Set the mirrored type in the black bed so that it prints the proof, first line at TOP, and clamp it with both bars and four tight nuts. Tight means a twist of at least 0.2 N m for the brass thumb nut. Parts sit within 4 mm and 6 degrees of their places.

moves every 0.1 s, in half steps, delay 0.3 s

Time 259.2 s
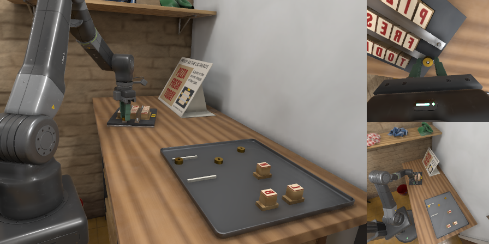C517 R443578510500600500578500438033e418461443

hold
hold
hold
hold
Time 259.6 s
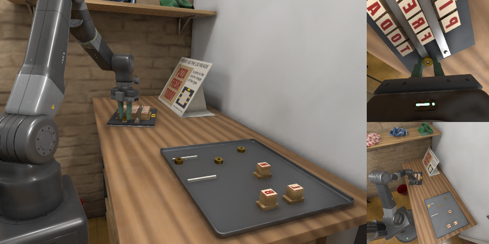C517 R443578510500600500594500466025e418461443

R501498498500546500500
R501498498500592500500
R501498498500612500500
R501498498500612500500
R501498498500612500500
R501498498500614500500
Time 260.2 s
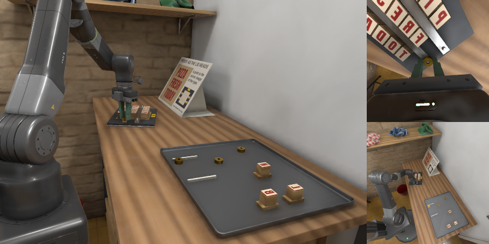C517 R443578510500600500571500430025e418461443

R501498498500614500500
R501498498500612500500
R501498498500612500500
R501498498500614500500
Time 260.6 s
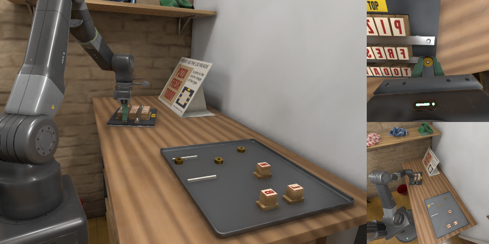C517 R443578510500600500496500400025e418461443

R501498498500614500500
R501498498500612500500
R501498498500612500500
R501498498500614500500
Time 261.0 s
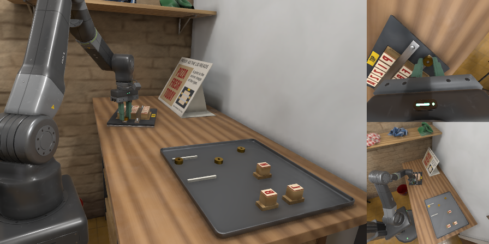C517 R443578510500600500423500436025e418461443

R501498498500614500500
R501498498500614500500
R501498498500614500500
R501498498500608500500
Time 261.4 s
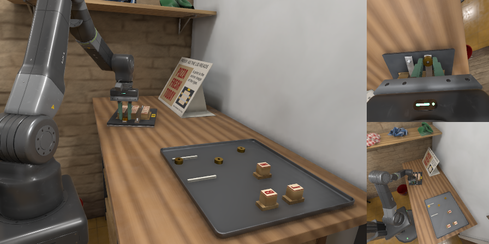C517 R443578510500600500401500514025e418461443

R500498498500486500500
hold
hold
hold
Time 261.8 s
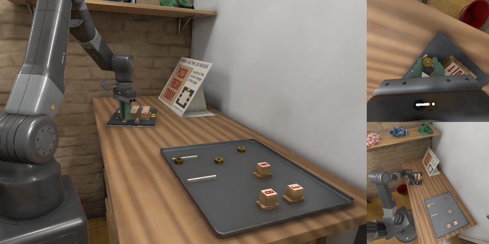C517 R443578510500600500435500576026e418461443

hold
R500498498500536500500
R500498498500572500500
R500498498500588500500
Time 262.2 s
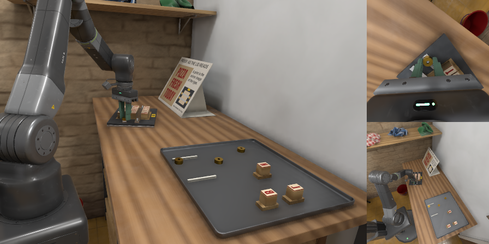C517 R443578510500600500417500556025e418461443

R500498498500588500500
R500498498500588500500
R500498498500584500500
R500498498500554500500
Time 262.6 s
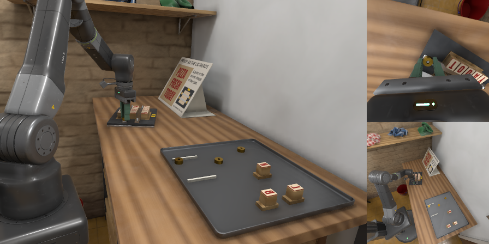C517 R443578510500600500454500589026e418461443

hold
hold
hold
R500498498500502500510
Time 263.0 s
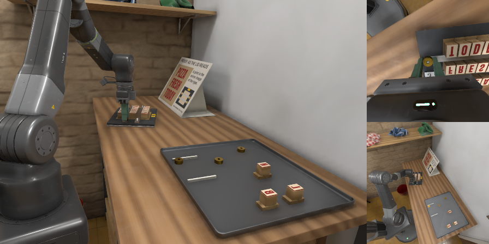C517 R443578510500600499499501600025e418461443

hold
hold
hold
hold
hold
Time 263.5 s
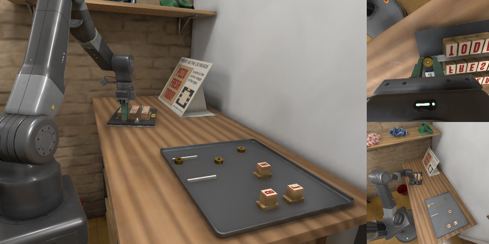C517 R443578510500600499500501600026e418461443

R501486498
R503462495
R520454479502494500503
R549464453502486500500
R574482433500476500500
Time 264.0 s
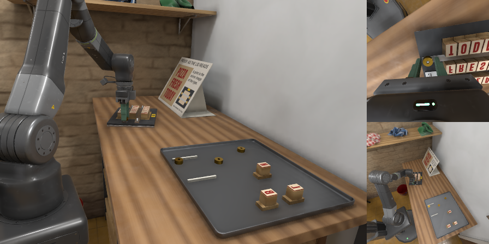C517 R443576510500600499500501600035e418460441

R583492427498464500500
R583498427500456500500
R581498427500454500500
R583498425500454500500
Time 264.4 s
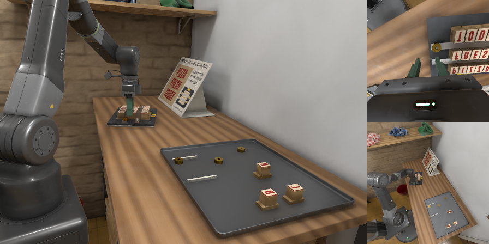C517 R455570500500600500486500599038e422456433

R583498425500454498500
R583500425500454498500
R583498425500454498500
R583498425498454499500
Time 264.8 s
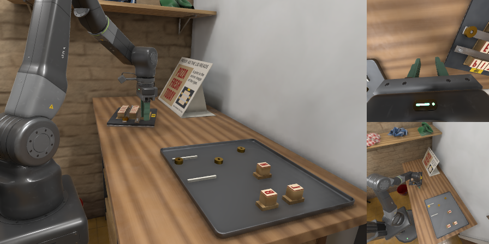C517 R472570485499600500454499589038e429454426

R583498425498454499500
R583500427500454500500
R583500427500454500500
R583498427500454498500
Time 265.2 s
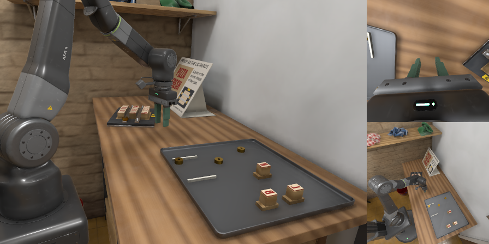C517 R490570469500600500427500568038e436454421

R583498427500454498500
R583500425500454498500
R583500427498454499500
R579498428498456499500
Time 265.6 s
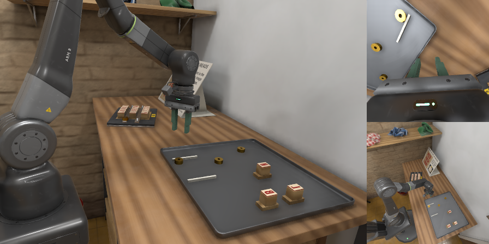C517 R508570454499600500408499540038e445456417

R576498430500464498500
R564498440500476498500
R549498455500488498500
R529498475500494500500
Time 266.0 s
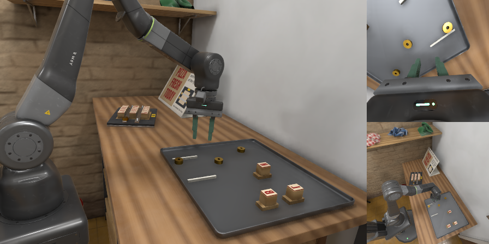C517 R526570438500600500400500508038e455459414

R510498489
hold
hold
hold
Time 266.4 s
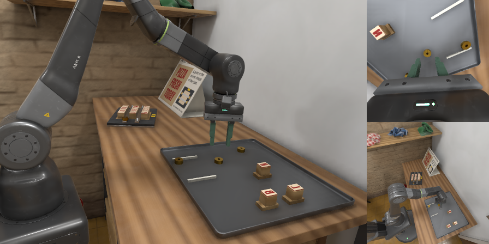C517 R535570430499600500400499499038e459461412

hold
hold
R497500503
hold
hold
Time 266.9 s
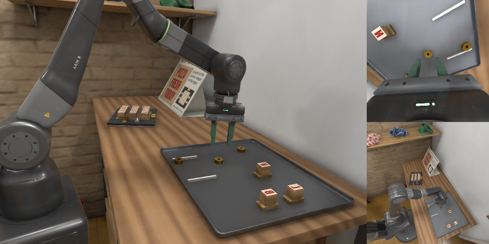C517 R535570430500600500400500499038e459461412

R498498499
hold
R498502499
R498524499
R498546499
R498552499500500498500
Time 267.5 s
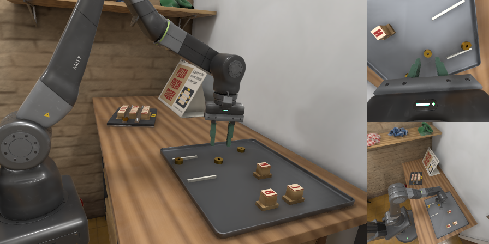C517 R535570430500600500400500499038e459461412

R498546499
R498536499
R498526499
R498512499
